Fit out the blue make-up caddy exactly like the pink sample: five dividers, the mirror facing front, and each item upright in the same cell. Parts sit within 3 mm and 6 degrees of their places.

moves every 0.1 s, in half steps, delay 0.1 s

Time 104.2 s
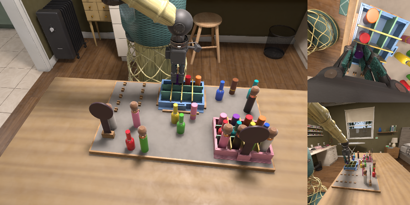C546 R518645426500600499487499401034e416527448

R501496499
R501486501
R500476500
R503460494
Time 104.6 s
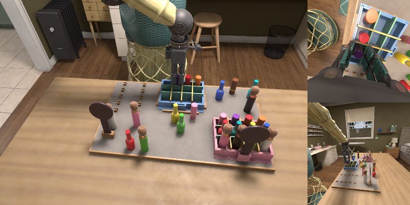C546 R518643426500600499487499401034e416526449

R505450485
R513454458e499504499
R524464429
R530478405
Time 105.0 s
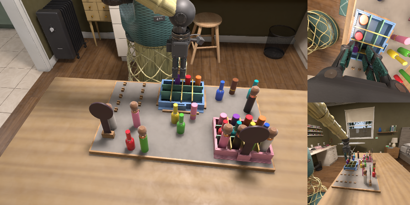C546 R519634421500600499487499401034e415525450

R533486397e538530471
R534496398500500500500e541540465
R531506401e545540467
R526520419e541536471
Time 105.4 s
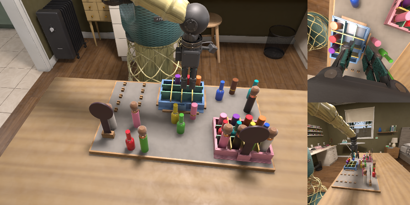C546 R527631397500600500487500401034e425534442

R518532446
R510534472
R503528492
R500516500
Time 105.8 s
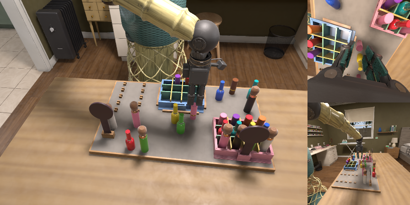C546 R530637386500600500487500401034e430538438

hold
hold
R500506500
R500514500
